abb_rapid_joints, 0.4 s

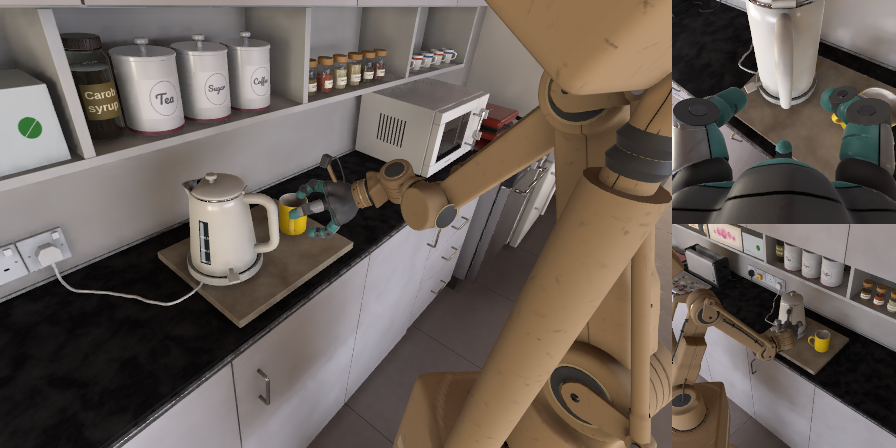R joints -24 27 144 58 62 49, 484 375 197, 14 87 -46, 79 -38 -48, 84, tips 0 -53 120, 45 26 119, -46 27 120. Torso joints 110. Camera -219 412 651, 82 -13 -56, -9 -99 8
MoveAbsJ [-23.6,27.0,144.1,58.1,61.5,49.1], vmax, fine, tool0;
g_MoveTo 84.4;
Set_thumb [0.0,-52.6,119.8];
Set_index [45.1,26.0,119.4];
Set_middle [-45.9,26.5,119.7];
Set_torso [110.0];

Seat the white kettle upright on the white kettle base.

Stop;
